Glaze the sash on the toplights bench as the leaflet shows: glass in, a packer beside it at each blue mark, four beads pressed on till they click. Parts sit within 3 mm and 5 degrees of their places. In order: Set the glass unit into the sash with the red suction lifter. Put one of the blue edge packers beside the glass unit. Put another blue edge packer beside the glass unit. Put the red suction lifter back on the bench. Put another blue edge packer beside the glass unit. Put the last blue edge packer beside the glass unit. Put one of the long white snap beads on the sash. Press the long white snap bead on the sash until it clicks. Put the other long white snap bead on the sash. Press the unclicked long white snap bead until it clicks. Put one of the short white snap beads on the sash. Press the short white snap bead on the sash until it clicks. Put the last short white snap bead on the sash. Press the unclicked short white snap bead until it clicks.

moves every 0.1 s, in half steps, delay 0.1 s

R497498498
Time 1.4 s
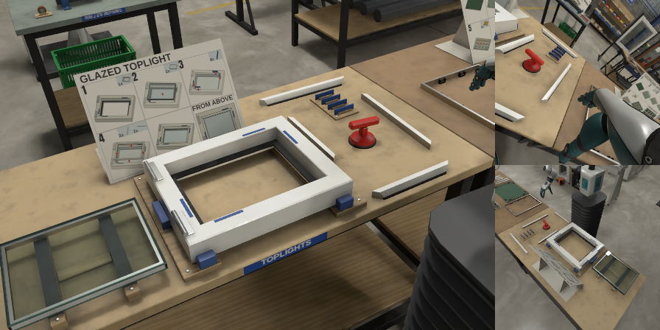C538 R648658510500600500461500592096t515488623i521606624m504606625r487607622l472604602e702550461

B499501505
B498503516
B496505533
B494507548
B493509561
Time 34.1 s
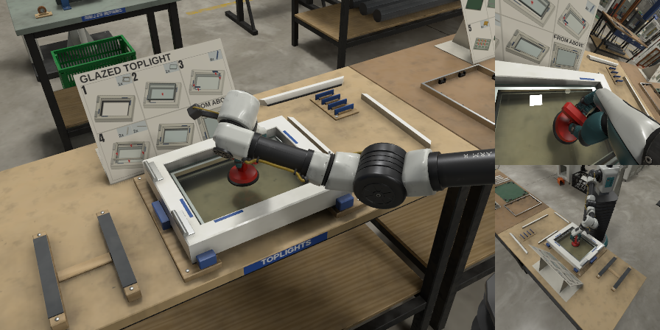C538 R490678481491599495520507598014t516534623i522561624m504563625r488556621l473558609e559644421

Rt500499500i500501500m500501500r500502500
Rt500497500i500503500m500503500r500504500l500503500
Rt500495499i500505500m500505500r500506500l500505500
Rt499482500i500518501m500516500r500516501l498518501
Rt499482500i499520500m500512500l498517500
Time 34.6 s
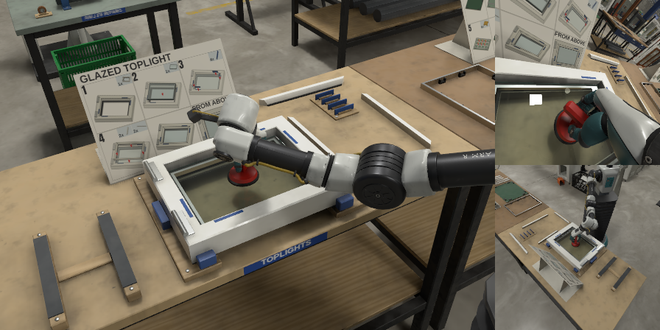C538 R490680482491599494521507598022t516529623i522566625m504567625r488560621l473563609e559645421

Rt499488500i499512500m500507500r500512501l500514500
Rt500498500i499501500r500508500
Ri499496501
hold
Ri500498500
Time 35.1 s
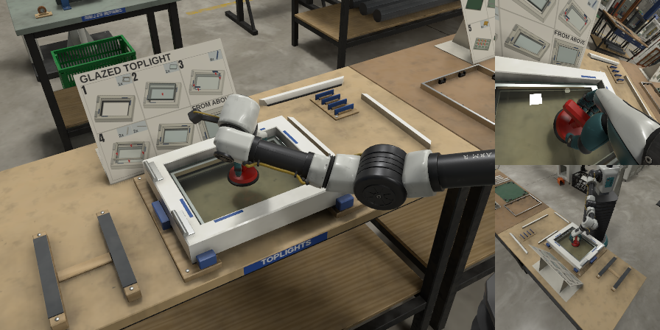C538 R490681481492599494521507598047t515516624i521578626m504577625r488577622l472580610e560645421

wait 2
R502496497
R502492497
R502476497
R504458498502500501500
R504440501
R504432501502502501500
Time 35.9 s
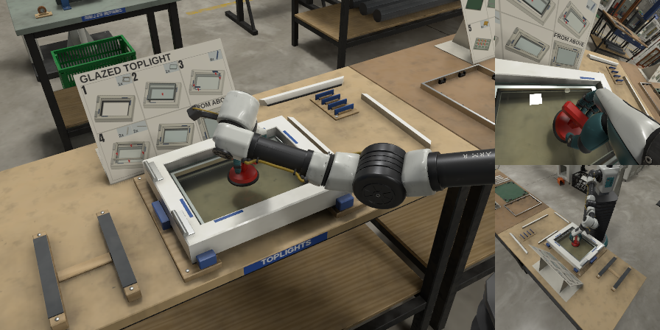C538 R490677481491599495521507598046t516516624i521577625m504577625r488578622l472580610e559644421

R504436501
R504452498
R504472498
R504486498
hold
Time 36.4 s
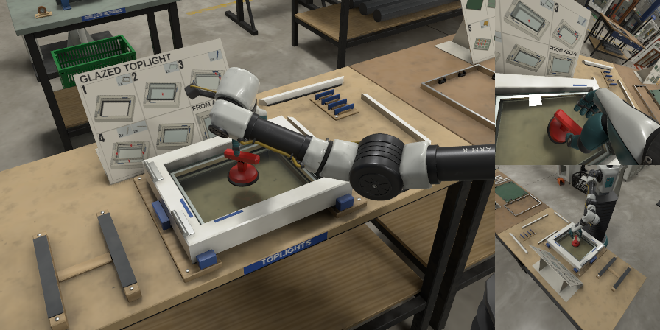C538 R490665482491599495521507597046t516516624i521577625m504577625r488578622l472580610e557639421

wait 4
R500496497
hold
R501496498
hold
hold
Rt500499501i500502501
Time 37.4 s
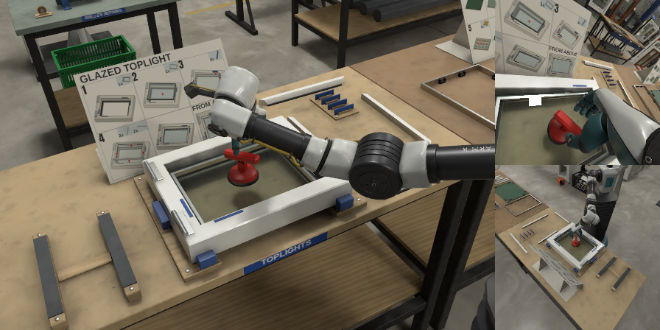C538 R490665482491599495521507597046t516516624i521577625m504577625r488578622l472580610e557639421

Rt499493502i498509502m500491497r500494498l501499500
R502496497t499483502i496519501m501475480r500477488l503484497
Rt500476499i495523498m502468460r502466468l506465482
Rt501479497i496519496m502478460r502470452l506461460
Rm501491473r502484461l504477455
Rt500494498m501498487l501494469
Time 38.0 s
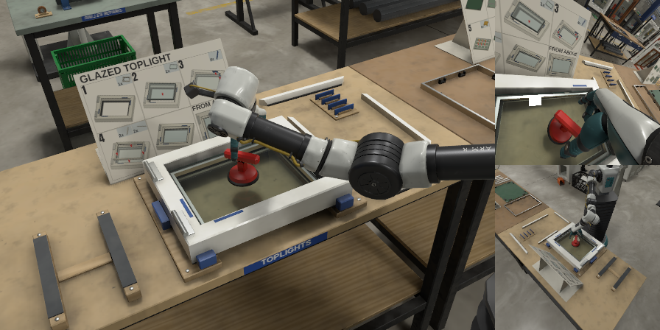C538 R490665482491599495521507597067t515492624i516603624m506544584r490541581l479540582e557639421

Rm500499493r500500495
Rr500500498l500501497
Rr500500498l500500498
hold
Rr500500498
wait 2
Rr500501499
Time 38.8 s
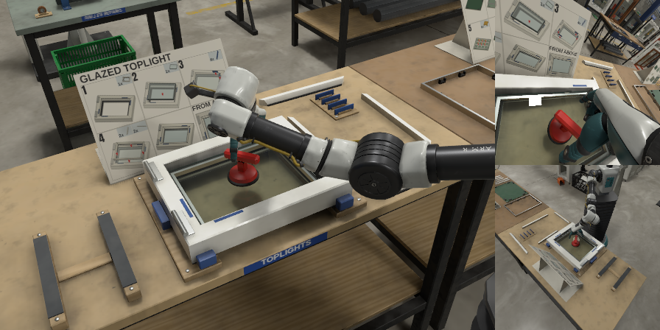C538 R490665482491599495521507597072t515488623i516605623m506543575r490539567l478539559e557639421

R511494505502500501500t500508502i499491502r500501499
R524490522507502505500t500519504i500480504m500500498r500501498l501500499
R542484544511504508500t500510503i500489503m500500499r500500499l501500500
R560480564515506510500t501519502i501482502m500500498r500500497l500500498
R574478576518508513500t500499500i500501500m500500501r501500500l500500501
R579480579518512513500t500511500i500488500m500500499r500501498l500500499
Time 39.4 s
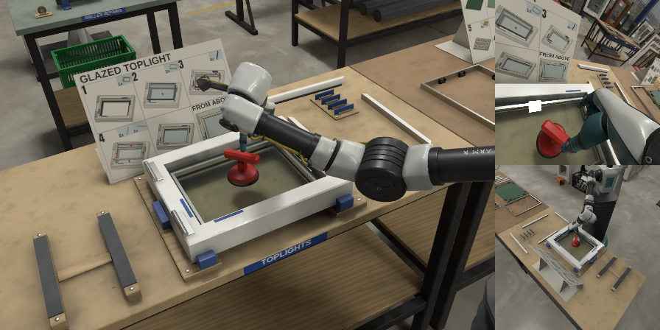C538 R497663490486599502524501597049t515502626i515589627m506543573r490540566l479539559e563645427

R583484580518514510500t500521499i501479498m500500497r500500497l501501498
R586488577513518509500t501524499
R590492574510522507500t500484498i500519498m500500502r500500502l500500502
R592494571507524507500i499529499m500500502r500500502l500500502
R593496570504526508500m500500502
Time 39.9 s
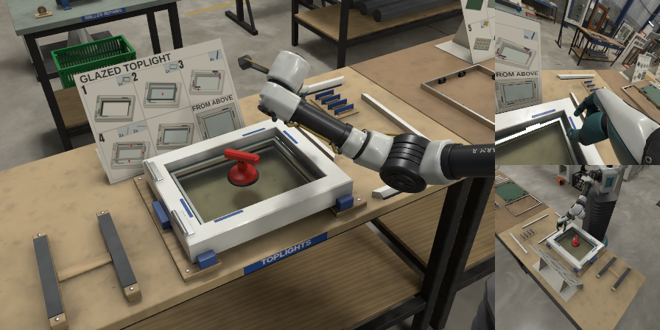C538 R517660510479596517536492593020t516522626i516570627m506543571r490540563l479540557e579654442

R597496567501530506500m500500502r500500501l500500501
R599500564498534503500
R597506560495536504500r500500501
R596522555493538503500
R592540550493538500500
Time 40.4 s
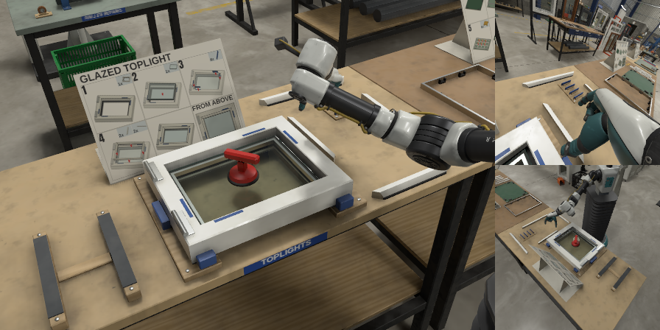C538 R540661528480595523559494580059t515497625i515597625m506543575r490540566l479539559e597651456

R586560541491536499500
R578572535490534498500
R575576533490534498500
R568576528491532499500
R560566522494528498500
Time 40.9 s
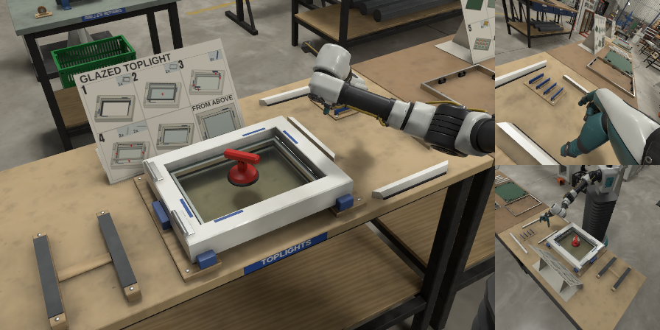C538 R561677538487597520581499559059t515497625i515597625m506543575r490540566l479539560e606649461

R547552516494522498500
R532532510496514499500
hold
R507500497500502500500
hold
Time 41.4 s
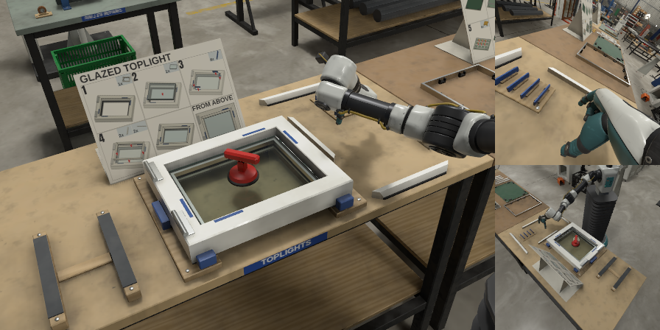C538 R571689543491598517590501545059t515497625i515597625m506543575r490540566l479539560e605649460

hold
hold
B501494500
B502484500
B503473500
B504464500
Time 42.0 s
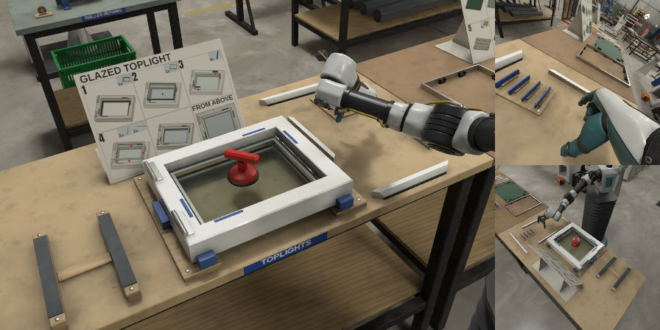C538 R571688546491598518590500544059t515497625i515597625m506543575r490540566l479539560e604649463

B504459500
B504458500
B504462501
B504470501
B502481500
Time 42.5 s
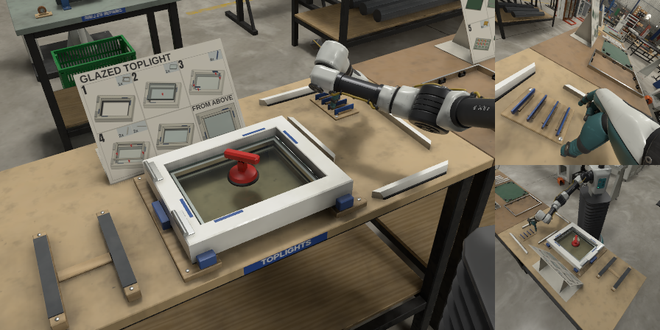C538 R569689568491598517590501544059t515497625i515597625m506543575r490540566l479539560e603649483

hold
hold
hold
hold
hold
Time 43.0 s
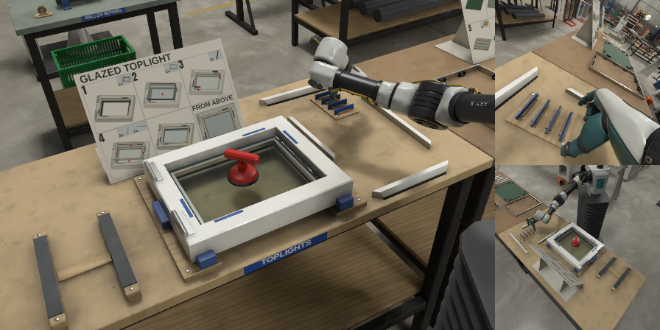C538 R569688569491598518590500544059t515497625i515597625m506543575r490540566l479539560e604649488

hold
hold
hold
hold
hold
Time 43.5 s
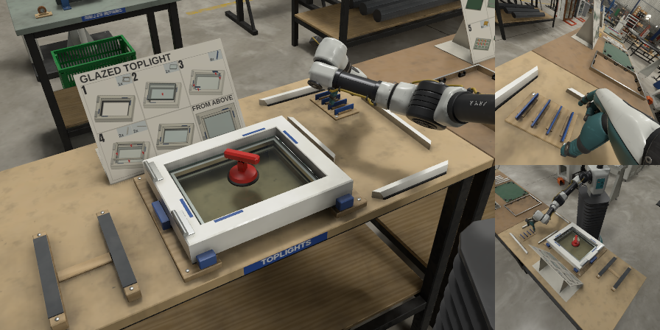C538 R569689570491598517590501544059t515497625i515597625m506543575r490540566l479539560e603649488

hold
hold
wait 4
R501516498i500499500
R498536499t500504501i500494501m500500498r500500499l500500499
R498544499t500503500i500495500m500501500r500500501l501500500
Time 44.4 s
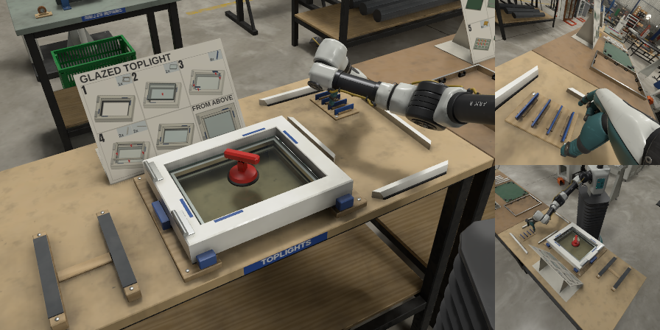C538 R569691570491598517590501544058t515497625i515596625m506543575r490540566l479539560e603649487

R500534500501500498500t500510500i500489500
R501518498t500508499m500500501r500500501
Rt500508499i500496500
Rt500498500
Rt500502501i500494500m500500498r500500498l500500498
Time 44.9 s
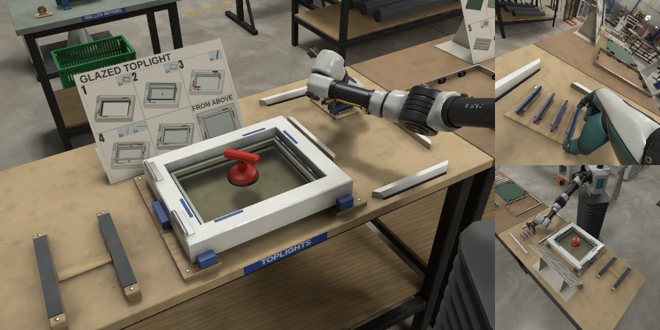C538 R568698571492598517590500545046t515505624i515587625m506544575r490540566l479539560e598651485

Rt500504501i500491500m500500497r500500497
Rt500507500i500493500m500500497l500500497
Rt500509500i500493500m500500497r500500497
Rm500500497r500500497l501500498
Rt500509500i501492500m500500497r500500497l501501498
R503486495500498500500m500500497r500500497l500501498
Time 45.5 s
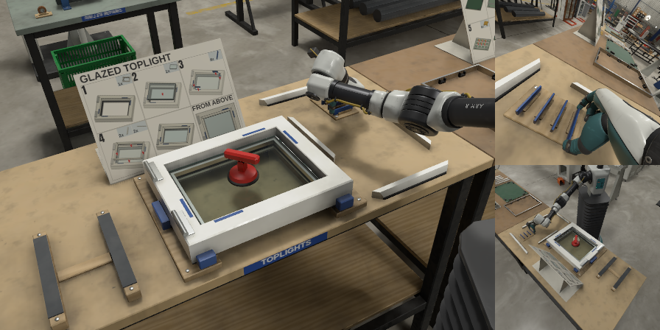C538 R568698571492598517590500545045t515504625i515585625m506544570r490540562l479539556e598651485

R500468493500496500500
R492444487504490501500m500500497r500500497l500500498
R480426476508482503500
R468416466510474502500m500500497r500501498l500501498
R460410460513468502500
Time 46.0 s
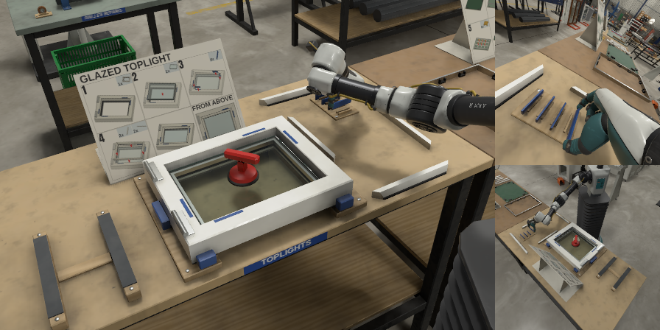C538 R566689569490598519586499550045t515504625i516585626m506544566r491540558l479540553e605651487

R455408456513464502500m500501498r499501499l500501498
R454414454513462502500
R453428452513462499500m500501499r499501499
R451448451511462495500
R451466451509462494500
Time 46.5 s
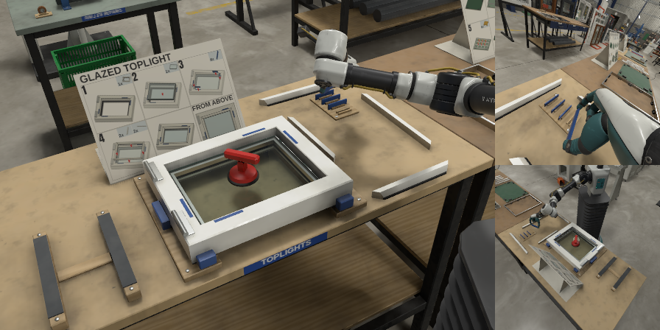C538 R555669559483595527568492573046t515504625i516585626m506545563r490541557l478541551e617645493

R452482450507462493500t501508500r500502499
R453490448508462491500
R455496449508462489500
R454496446506462487500
R454496446503464485500
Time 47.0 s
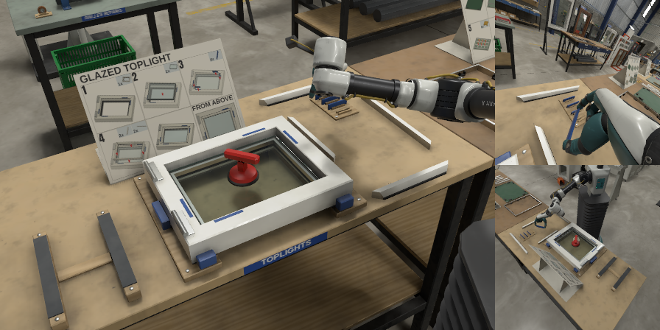C538 R543665548481594527541482590046t515504625i516585626m506545563r490543556l478542551e617650491

R454496446501464484500
R456498448500464483500
R459500447498464482500
R462504447495466482500
R462506447495466482500
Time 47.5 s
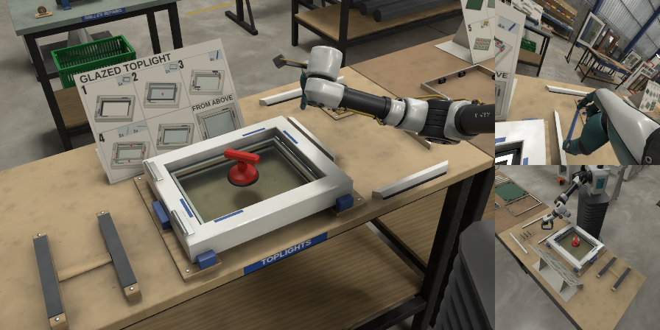C538 R533665535487596523508478597046t515504625i516585626m506545563r490543556l478542551e608659483

R463512448494466481500
R465518449491468482500
R465524449489468480500
R466526447488468479500
R469526449488470479500
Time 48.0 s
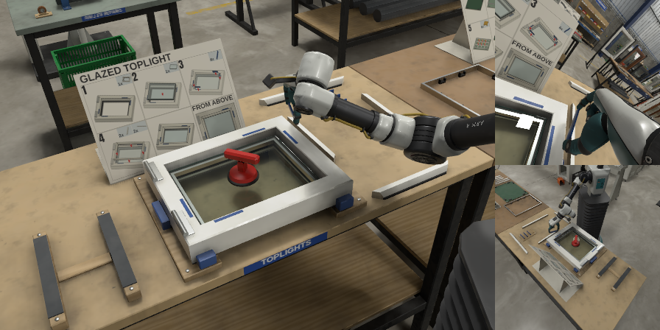C538 R524670522498599514478486596046t515504625i516585626m506545563r490543556l478542551e599665474

R473524455488472482500
R479518464490478486500
R484512474494484491500
R491504484496492495500
hold
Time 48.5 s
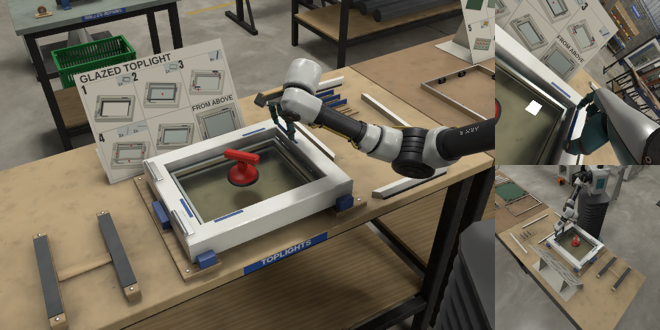C538 R517676512510599506456499590046t515504625i516585626m506545563r490543556l478542551e591668467

hold
R502496497500500500500
hold
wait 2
R504510501501500498500
R509526504
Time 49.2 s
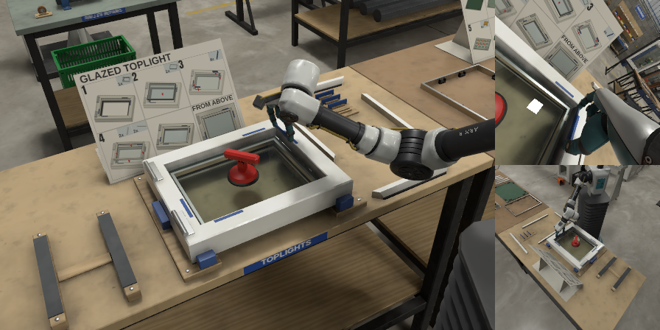C538 R517676511511599505455500589046t515504625i516585626m506545563r490543556l478542551e590668466

R512538504
R512536504
R509530501
R506522499
hold
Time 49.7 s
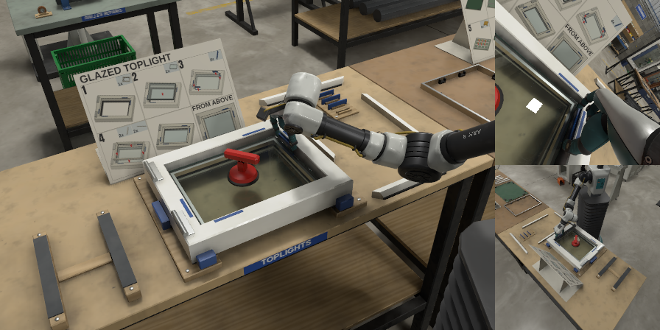C538 R519685513512599506455500589046t516504625i516585626m506545563r490543556l478542551e594670466

R502502497t500506500i500494500
R501496498t500502500i500498500
Rt500499500i500501500
Rt500497500i500503500
Rt500495500i500505500
Rt500494500i500509500m500499505r500498504l500500503
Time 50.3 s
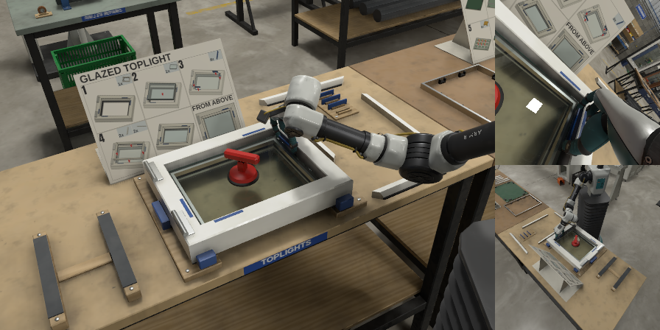C538 R519686513512599506455500589048t516503624i515587626m506545563r490543556l478542551e595671466

Ri500506500m500498507r500499503l500499503
Rm500498508r500498507l501498506
Rm500500506r500499504l500499503
Rm500501504r500500504l501498503
Rr500500502l500499503
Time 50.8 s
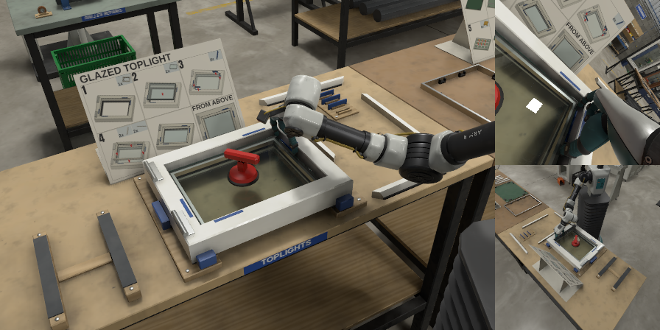C538 R519686513512599506455500589057t516497624i515594626m506543571r490541562l479540556e595671466

Rr500500502
Rm500500501r500500502
Rr500500502l500500501
R500486497t500498500i500503500r500499501
R494466498r500499501
R485448507503492502500
